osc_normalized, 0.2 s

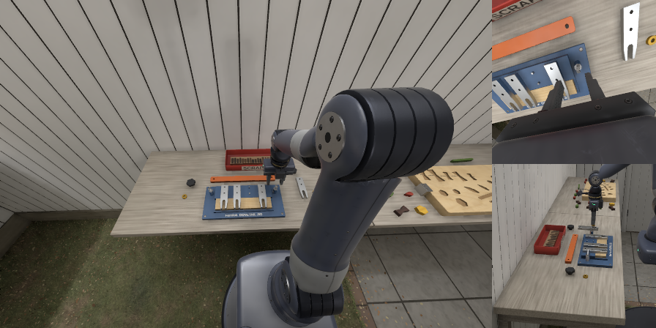R 416 15 110, 0 0 -100, 0 -100 0, 44. Base. Camera 19 151 673, 66 -3 -75, -4 -100 0

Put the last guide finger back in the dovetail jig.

[0.076, -0.262, -0.056, -0.004, -0.001, 0.000, 0.20, 0.000, 0.000, 0.000]
